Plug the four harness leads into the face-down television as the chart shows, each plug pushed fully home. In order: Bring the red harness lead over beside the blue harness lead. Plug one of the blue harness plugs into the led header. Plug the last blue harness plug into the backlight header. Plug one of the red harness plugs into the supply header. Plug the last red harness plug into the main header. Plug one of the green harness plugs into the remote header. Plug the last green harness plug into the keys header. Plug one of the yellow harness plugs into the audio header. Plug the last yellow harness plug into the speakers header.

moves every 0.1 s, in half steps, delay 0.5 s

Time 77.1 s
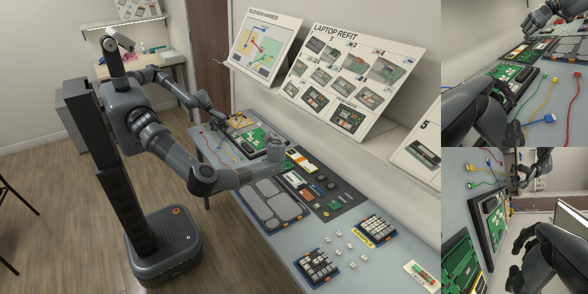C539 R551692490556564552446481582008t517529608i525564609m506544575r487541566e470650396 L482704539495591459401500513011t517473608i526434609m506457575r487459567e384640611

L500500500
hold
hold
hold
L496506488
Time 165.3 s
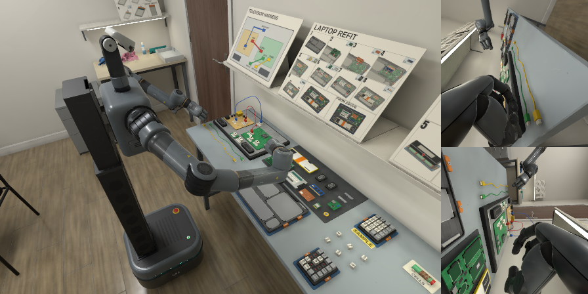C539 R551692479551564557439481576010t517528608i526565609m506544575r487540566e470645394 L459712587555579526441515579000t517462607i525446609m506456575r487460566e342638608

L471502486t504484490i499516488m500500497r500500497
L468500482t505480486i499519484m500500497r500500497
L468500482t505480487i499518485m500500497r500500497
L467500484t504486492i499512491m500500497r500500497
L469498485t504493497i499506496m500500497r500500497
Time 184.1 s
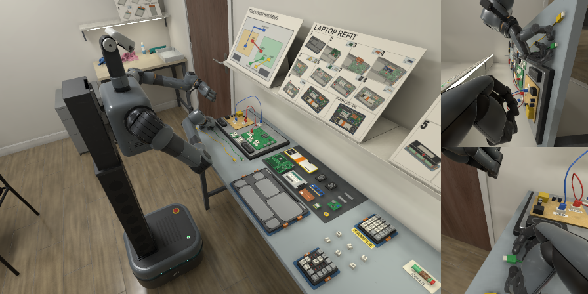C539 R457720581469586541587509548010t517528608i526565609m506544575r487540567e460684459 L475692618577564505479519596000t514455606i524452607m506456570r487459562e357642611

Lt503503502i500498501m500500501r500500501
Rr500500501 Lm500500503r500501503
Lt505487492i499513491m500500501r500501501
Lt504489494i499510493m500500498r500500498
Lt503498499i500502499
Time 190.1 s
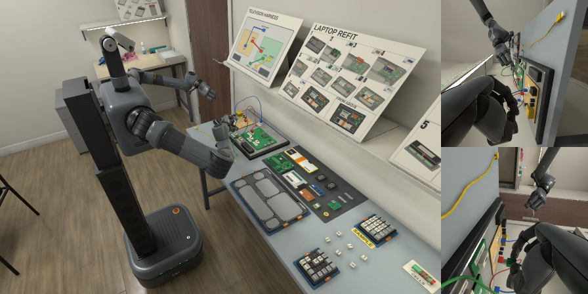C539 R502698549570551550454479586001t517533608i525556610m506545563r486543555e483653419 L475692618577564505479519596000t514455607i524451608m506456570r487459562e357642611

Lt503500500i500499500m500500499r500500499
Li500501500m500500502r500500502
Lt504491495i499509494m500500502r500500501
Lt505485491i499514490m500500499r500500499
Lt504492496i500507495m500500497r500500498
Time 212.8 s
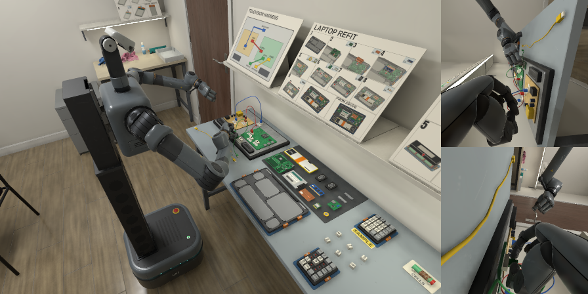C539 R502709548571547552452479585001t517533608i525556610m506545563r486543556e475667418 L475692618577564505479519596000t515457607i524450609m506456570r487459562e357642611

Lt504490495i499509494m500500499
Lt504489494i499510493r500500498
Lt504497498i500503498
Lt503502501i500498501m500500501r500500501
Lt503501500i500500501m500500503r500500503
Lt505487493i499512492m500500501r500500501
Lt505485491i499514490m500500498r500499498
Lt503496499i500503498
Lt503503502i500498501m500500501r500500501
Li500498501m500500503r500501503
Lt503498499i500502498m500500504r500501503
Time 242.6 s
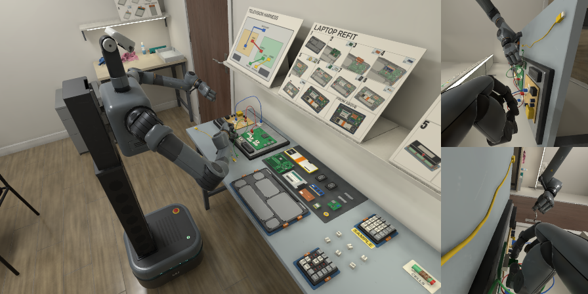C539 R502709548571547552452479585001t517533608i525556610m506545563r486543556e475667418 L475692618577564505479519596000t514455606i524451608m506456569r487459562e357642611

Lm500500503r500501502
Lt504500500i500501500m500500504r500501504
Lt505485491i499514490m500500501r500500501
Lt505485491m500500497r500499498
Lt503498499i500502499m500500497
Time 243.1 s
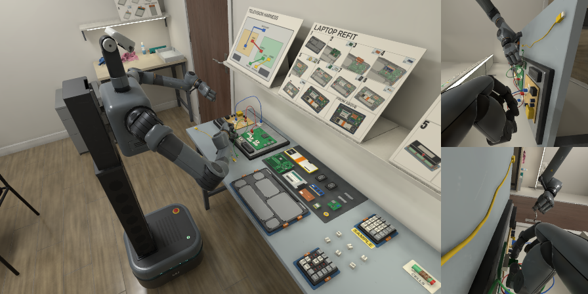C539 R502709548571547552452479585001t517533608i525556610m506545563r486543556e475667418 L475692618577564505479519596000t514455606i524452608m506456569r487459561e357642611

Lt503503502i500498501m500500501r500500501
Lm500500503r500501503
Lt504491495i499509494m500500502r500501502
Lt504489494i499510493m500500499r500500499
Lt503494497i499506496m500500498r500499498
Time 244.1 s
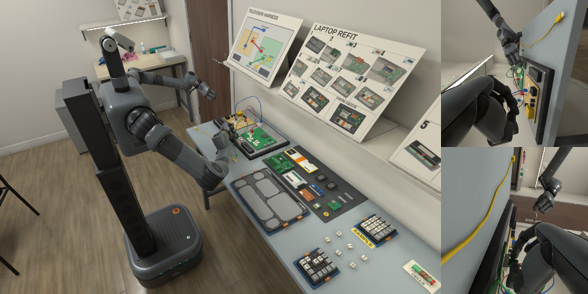C539 R502709548571547552452479585001t517533608i525556610m506545563r486543556e475667418 L475692618577564505479519596000t514455606i524451608m506456571r487459563e357642611

Lt504493497i500506496m500500497r500500497
Lt503501501i500499501m500500499r500500499
Lm500500502r500500502
Lt503497499i500503498m500500503
Lt503493496i499507495m500500501r500500501
Lm500500499r500500499
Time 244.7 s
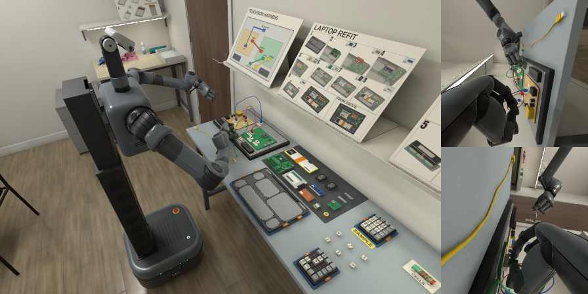C539 R502709548571547552452479585001t517533608i525556610m506545563r486543556e475667418 L475692618577564505479519596000t514456607i524451608m506456571r487459563e357642611

Lt503495497i500504497
Lt504494497i500506496
Lt504493496i500507495m500500499r500500499
Lt504492496
Lm500500499
Rt505516492i499484487 Lm500500499
R500504500t501505498i499495497 Lt504493497r500499499
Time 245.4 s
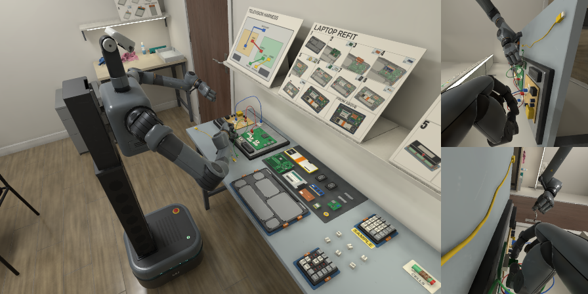C539 R502709548571547552452479585001t517533608i525556610m506545563r486543556e475667418 L475692618577564505479519596000t515456607i524451608m506456570r487459562e357642611

Rt500499500i500501500 Lt504495498i500505497
R500502500t500498500i500502500 Lt504496498i500504497
Rt500497500i500502500 Li500504498m500500501r500500501
Rt500497500i500503500 Lt504495497i500505497
Rt500497500i500504500 Lt504493496i500507495
R500500500t500499500i500504500m500499502r500499502 Lt504494497i500507496
Rt500501500m500499506r500499505 Lt504491495i499509494m500500499r500500499
Rm500498507r500498506 Lt504492496i499508495
Rm500499507r500498506 Lt504495498i500505497
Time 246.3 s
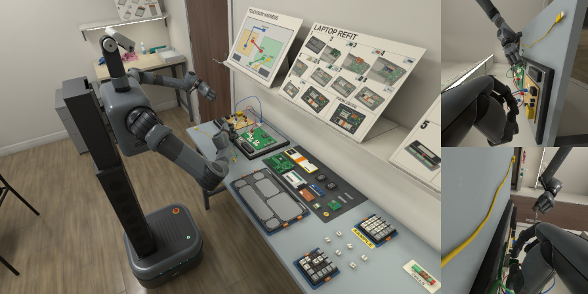C539 R502709548571548552452479585003t517531608i525557609m506545563r486543556e475667418 L475692618577564505479519596000t515456607i524450608m506456569r487458561e357642611

R500498500m500500506r500499505 Lt503499500i500501500m500500501r500501501
R498490499 Lm500500502r500501502
R487472493r500500502 Lt503498499i500502498m500500503r500501503
R475454487m500500501 Lt503497498m500500502r500500502
R459440473497502503500 Lt503495497i499505496
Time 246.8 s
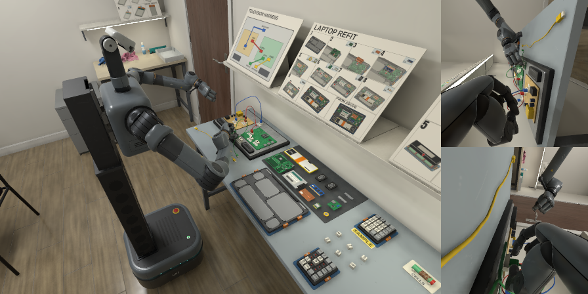C539 R502709548571548552452479585006t517530608i525562610m506543569r487541562e475667418 L475692618577564505479519596000t514456607i524451608m506456569r487459561e357642611

R451432458495502507500 Lt504488493i499511492m500500499r500499499
R459442435499500510500e500426441 Lt505486492i499513491m500500497r500500497
R470456424503500510500 Lt504491496i499508495r500500497
R482474430506498506500 Lt503503502i500498502m500500499r500500499
R493488442508496503500e456488438 Li500498501m500500502r500500502
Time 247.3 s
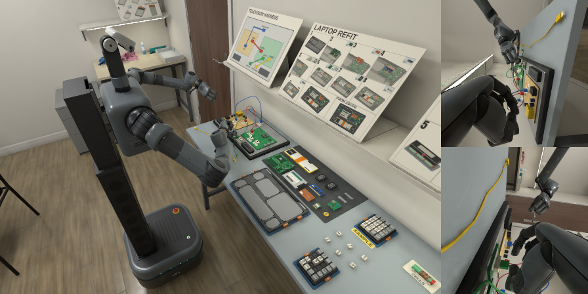C539 R499703547571548552452479585006t517531608i525562610m506544574r487540566e478661417 L475692618577564504479519596000t515457607i524450609m506456572r487460564e357642611

R497494448508494503500e448500442 Lm500500504r500500504
R500498447507494505500e441506443 Lt504491495i499508494m500500502r500500502
R503504442501498504500e461472455 Lt505486492i499513491m500500499r500500499
R507508437495502507500 Lt504489494i499510493m500500497r500500497
R507504439494502511500 Lt503499499i500501499
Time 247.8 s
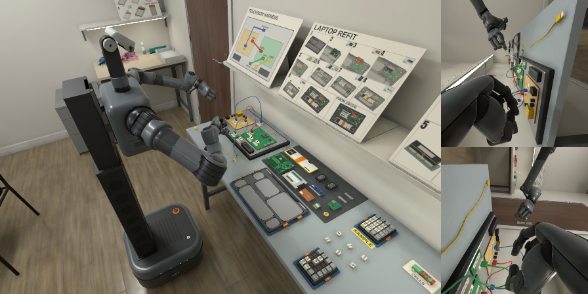C539 R489689530567553552454475585006t517531608i525562610m506544575r487540566e476644400 L475692618577564504479519596000t514456607i524451609m506456569r487459561e357642611

R507504439487504514500 Lt503502501i500498501m500500501r500500501
R507506439479510518500 Lt504498499i500502498m500500503r500500503
R508512441474514520500 Lt506484490i499515489m500500501r500500501
R508514448474514520500 Lt505483490m500500497r500500497
R513520464480510516500e501458509 Lt504490495i499509494m500500497r500500497
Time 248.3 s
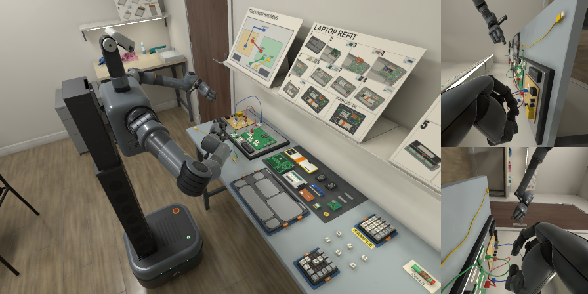C539 R489688515564553556453470583006t517531608i525562610m506544575r487540566e466636387 L475692618577564504479519596000t514455606i524451608m506456571r487459563e357642611

R519524483488506509500e519472519 Lt503503502i500498502m500500499r500500499
R522526491494504506500e522482521 Lm500500502r500500502
R519530490495502507500e522486521 Li500499500m500500504r500500504
R517528493495502507500e521492518 Lt504494497i500506496m500500502r500500502
R515524501496502505500e520506515 Lt504489494i499510493m500500499r500500499
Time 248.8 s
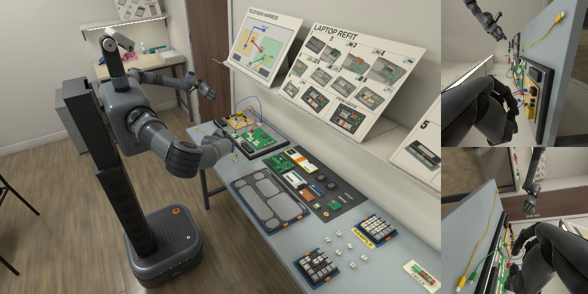C539 R490691498558572538465479592006t517531608i525562610m506544575r487540566e461615384 L475692618577564505479519596000t514454606i524452607m506456571r487459563e357642611

R511518504e517506512 Lt504491495i500509494m500500497r500500497
Re508502507 Lt503498499i500502499m500500498r500500498
Lt503502501i500499501m500500501r500500501
Lt503499499i500501499m500500503r500500503
R500498500 Lt504490495i499509494m500500501r500500501
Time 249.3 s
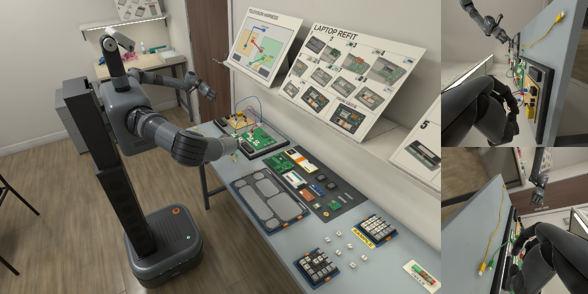C539 R495700495553579531470484594006t517531608i525562610m506544575r487540566e468611390 L475692618577564505479519596000t515457607i524450609m506456572r487459564e357642611

Lt504487493i499511492m500500498r500500499
Lt504491495i500508494r500500497
Lt503502501i500499501m500500499r500500499
Lm500500502r500500502
Lt504493496i499507495
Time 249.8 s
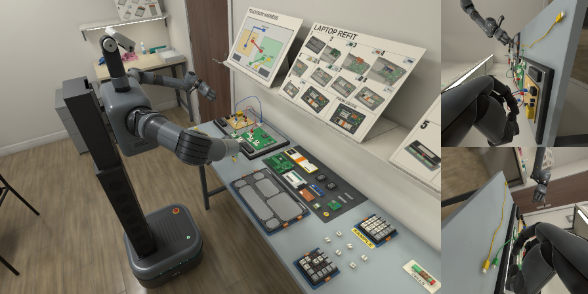C539 R496701495553580530471484594006t517531608i525562610m506544575r487540566e469611391 L475692618577564505479519596000t515458608i524450609m506456571r487459563e357642611

Lt504488493i499510492m500499500r500499500
Lt504490495i500508494m500500498r500500498
Lt504493497i499507496m500500498r500500498
Li499506496
Lt504495498i500505497
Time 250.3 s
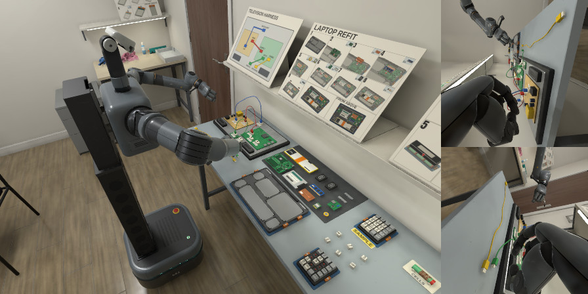C539 R496701495553580530471484594006t517531608i525562610m506544575r487540566e469611391 L475692618577564505479519596000t515458608i524450609m506456570r487459563e357642611

Lt503499500i500502499m500500501r500500501
Lm500500502
Lt504497498i500503498
Lt504495497i500505497
Lt504492496i500507495m500500499
Lt504491495i500508494r500500499
Lt504493496i500507495m500500498
Lt504496498i500504497m500500499
Lt504493497i499507496
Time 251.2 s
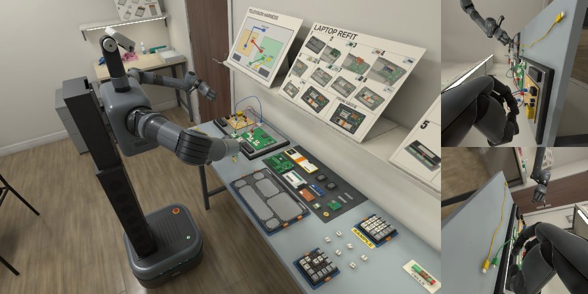C539 R496701495553580530471484594006t517531608i525562610m506544575r487540566e469611391 L475692618577564505479519596000t515456607i524451608m506456571r487459563e357642611

Lt504491496i499508495
Lt504492496m500500499r500500499
Lt503500500i500501500m500500501r500499500
Lt503502501i500499501m500500502r500500502
Lt503500500i500500499m500500504r500501503
Lt504491495i500508494m500500502r500501502
Lt504486492i499512491m500500499r500500499
Lt505486492i499513491m500500497r500500497
Lt504497499i500504498m500500497
Lt503503501i500498501m500500499r500500501
Lt503503501m500500503r500500503
Lt504490495i499509494m500500503
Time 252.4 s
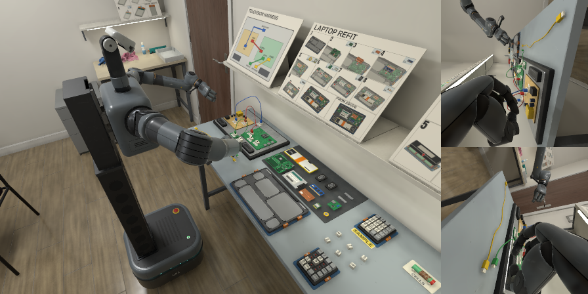C539 R496701495553580530471484594006t517531608i525562610m506544575r487540566e469611391 L475692618577564505479519596000t515457607i524450609m506456572r487460564e357642611

Lt506481488i499517487m500500499r500499498
Lt505486492i499512491m500500497r500500497
Lt503503501i500498501r500500498
Lm500500501r500500502
Lt505496498i500504497m500500503r500500503
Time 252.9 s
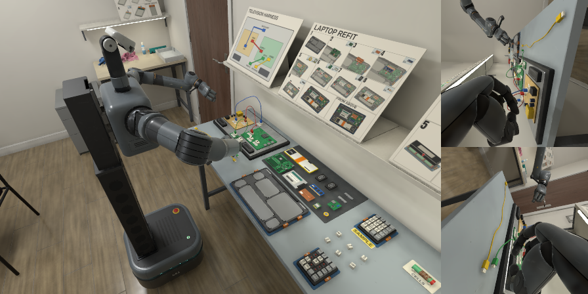C539 R496701495553580530471484594006t517531608i525562610m506544575r487540566e469611391 L475692618577564505479519596000t515458607i524449609m506456570r487460563e357642611

Lt506481489i499517487m500500501r500499500
Lm500500497r500500497
Lt504495498i500504497m500500497r500500497
Lt504505503i500496502m500499500r500501500
Lm500500503r500500503
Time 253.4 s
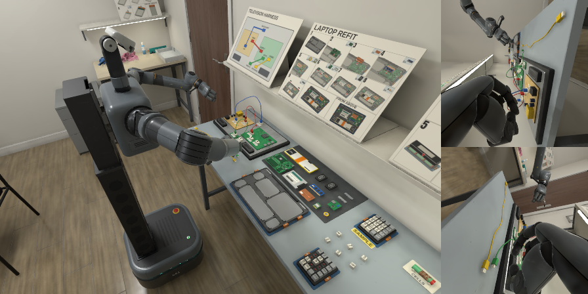C539 R496701495553580530471484594006t517531608i525562610m506544575r487540566e469611391 L475692618577564505479519596000t515458607i524450609m506456569r487459562e357642611

Lm500500504r500500504
Lm500500504r500500504
Lm500500503
hold
hold
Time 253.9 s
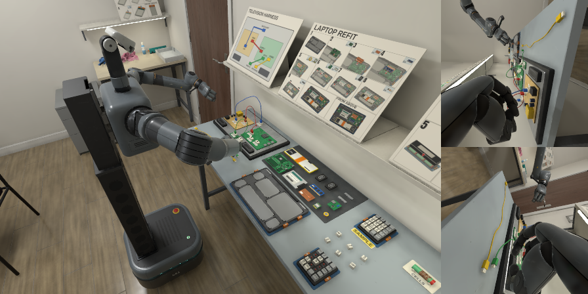C539 R496701495553580530471484594006t517531608i525562610m506544575r487540566e469611391 L475692618577564505479519596000t513453605i524453607m506456569r487459561e357642611

hold
hold
hold
hold
Lr500500501
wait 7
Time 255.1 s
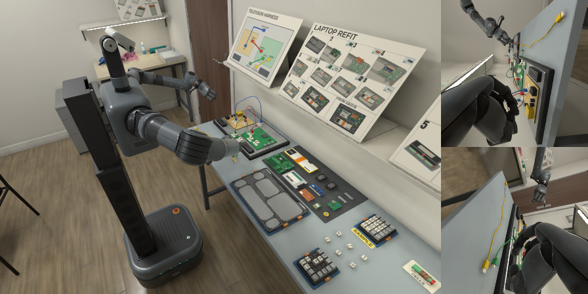C539 R496701495553580530471484594006t517531608i525562610m506544575r487540566e469611391 L475692618577564505479519596000t514455606i524451608m506456574r487460567e357642611

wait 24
R508512507t500502500i500497500
R516528514t500505500i499494500e519532511
R525544519499500502500e526548517
R532554524i499494499e533548526
R534556525t500503500i499494499
R527552520t500503500i500495500
R514544509t500504500i500497500
R502534501t500504500
R486518491t500505500
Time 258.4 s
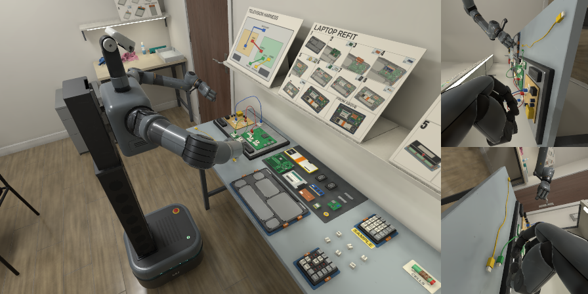C539 R500709499552580530470484594000t517535608i525556610m506544575r487540566e473617393 L475692618577564505479519596000t514455606i524451608m506456574r487460567e357642611

R473514480t501504497i500496499m500500499
R474512483t502512493i499489494m500500497r500500497
R487504489t504518487i499483487
R506488506t505520487i499481486m500500497r500500497
R526472524t505519488m500500497r500500497
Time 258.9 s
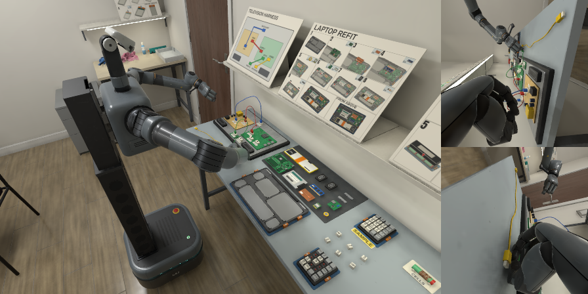C539 R505719503553579530470484594000t517539608i524550608m506544575r487540566e479627400 L475692618577564505479519596000t514455606i524451608m506456574r487460567e357642611

R535474540t505514493i499487491m500500497r500500497
R535490544t505506499i500496498m500500497r500500497
R522510527t504495504i501507504m500500499r500501499
R504522506m500500502r500501503
R484518490t504497502m500500505r500500504
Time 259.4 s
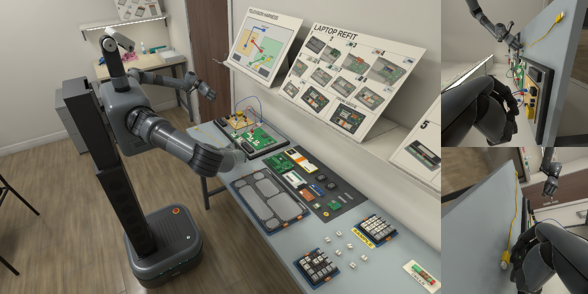C539 R502718502552580530471484594000t515543605i524547607m506544571r487540563e476628397 L475692618577564505479519596000t514455606i524451608m506456574r487460567e357642611

R472506484t504502500i500499499r500500504
R472500484t504504499i500497498m500500501r500500501
R479494488t504500500i500500499
R492472497t503497501i500502501m500500501r500500501
R505450504
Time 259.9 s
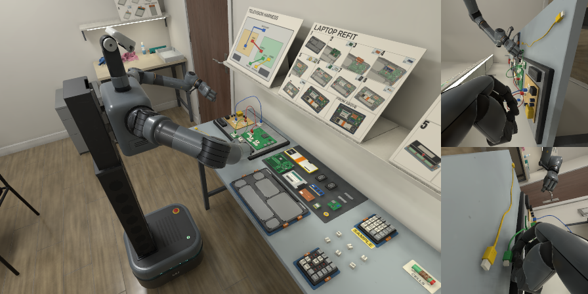C539 R508719509552580530470484594000t514544606i524548608m506544569r487541562e482628404 L475692618577564505479519596000t514455606i524451608m506456574r487460567e357642611

R507450505t505504498i500496498
R502460501t505508496i500493495m500500499r500500499
R500478500t504504498i500496497m500500497r500500498
R500494500t503498501i500502501m500500499r500500499
Rm500500501r500500501
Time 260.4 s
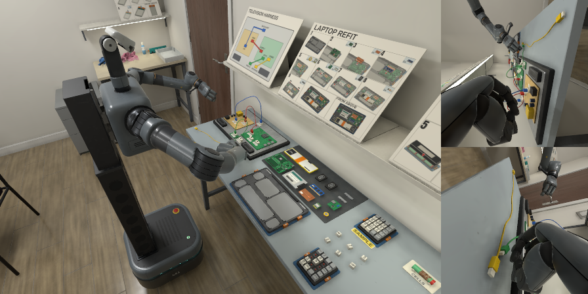C539 R503713506552580530471484594000t514543607i524549608m506543573r487541565e476630396 L475692618577564504479519596000t514455606i524451608m506456574r487460567e357642611

Rt504503499i500497498
Rt505510495i499491494m500500499r500500499
Rt504508496i499493495m500500497r500500497
Rt503498501i500502501m500500498r500500498
Rm500500501r500500501
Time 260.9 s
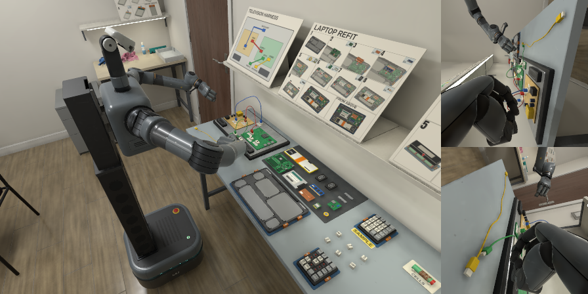C539 R503708506552580530471484594000t514543607i524549608m506544571r487541564e476625396 L475692618577564505479519596000t514455606i524451608m506456574r487460567e357642611

Rm500500503r500500503
Rt505511494i499490493m500500501r500500501
Rt505513492i499488491m500500498r500500498
Rt504506497i500495496m500500497r500500497
Rt503497502i500503502m500500499r500500499
Rt504498502i500502501m500500502r500500502
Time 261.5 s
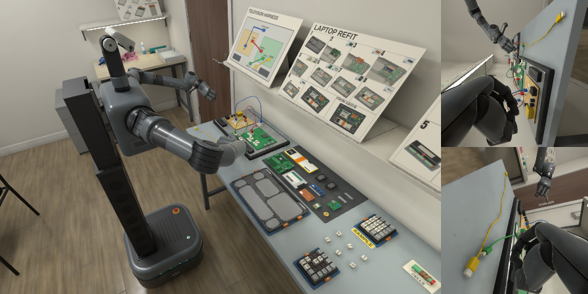C539 R503708506552580530471484594000t514543607i524550609m506544571r487541563e476625397 L475692618577564505479519596000t514455606i524451608m506456574r487460567e357642611

Rt505507496i500493495m500500502r500500501
Rt505512493i499489492m500500499r500500499
Rt504509495i499491494
Rt504504499i500496498m500500498r500500498
Rt503498501i500501501m500500501r500500501
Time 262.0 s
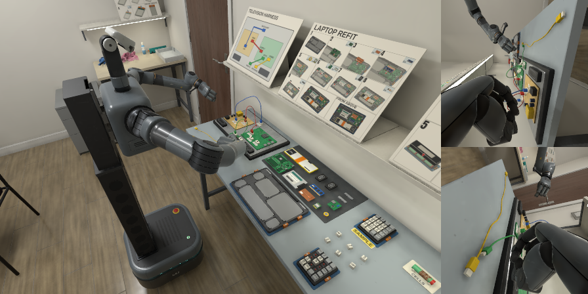C539 R503708506552580530471484594000t514544606i524549608m506544570r487541562e476625397 L475692618577564505479519596000t514455606i524451608m506456574r487460567e357642611

Rt503497501i500502501m500500502r500500502
Rt504501499i500498499m500500503r500500503
Rt505513493i499488492m500500501r500500501
Rt505515491i499486490m500500497r500500498
Rt504506498i500495497m500500497r500500497
Rt503497501i500503501m500500499r500500499
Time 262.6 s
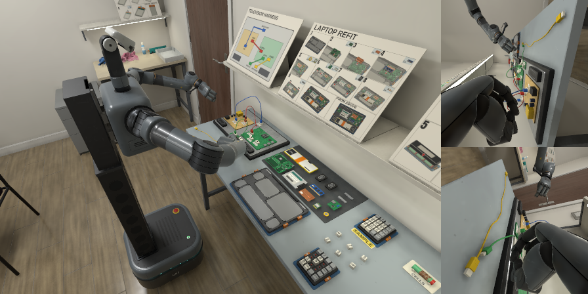C539 R503708506552580530471484594000t514543607i524550609m506543570r487541562e476625397 L475692618577564505479519596000t514455606i524451608m506456574r487460567e357642611

Rm500500503r500500502
Rt504506497i500495496r500500503
Rt506519488i499483486m500500499r500500499
Ri499483487m500500497r500500497
Rt504506498i500494497m500500497
Rt503495503i500504502m500500499r500501500
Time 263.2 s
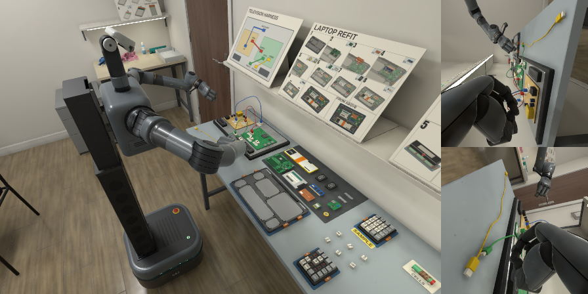C539 R503708506552580530471484594000t515542607i524550609m506543570r487541562e476625397 L475692618577564505479519596000t514455606i524451608m506456574r487460567e357642611

Rt504494503m500500503r500500503
Rt504496502m500500504r500500504
Rt505504499i500496498
Rt505509495i499491494m500500499r500500499
Rt504502500i500498499
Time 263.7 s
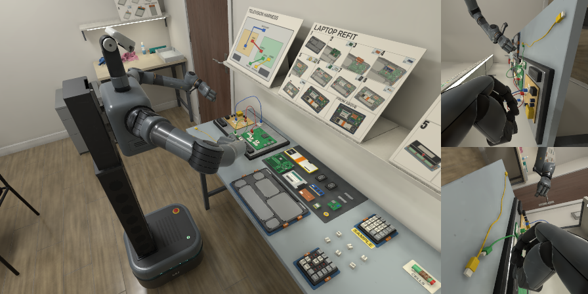C539 R503708506552580530471484594000t513548604i524545606m506543569r487541561e476625397 L475692618577564505479519596000t514455606i524451608m506456574r487460567e357642611

Rt503497502i500503502m500500499r500500499
Rt504497502i500503502m500500502r500500502
Rm500500503
Ri500501500r500500502
hold
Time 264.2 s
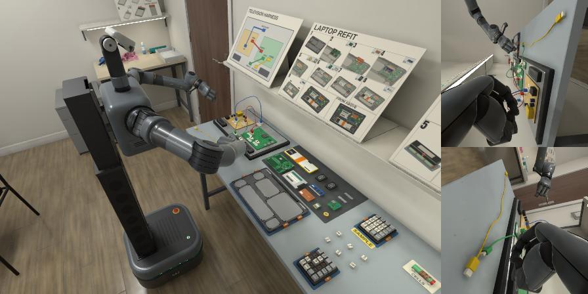C539 R503708506552580530471484594000t514546606i524548607m506543572r487541565e476625397 L475692618577564505479519596000t514455606i524451608m506456574r487460567e357642611

Rm500500501
Rt504501500i500499499
Rt504501499i500498498m500501500
Ri500499499m500500499
Ri500498499m500500499
Rt504505498i500495497m500500498r500500499
Rt504506497i499494496m500500497r500500497
Rt504501500i500499499
Rt503498501i500502501m500500501r500499500
Rr500500502
Rt504503499i500497498m500500502r500500502
Rt505509496i500492495m500500499r500500499
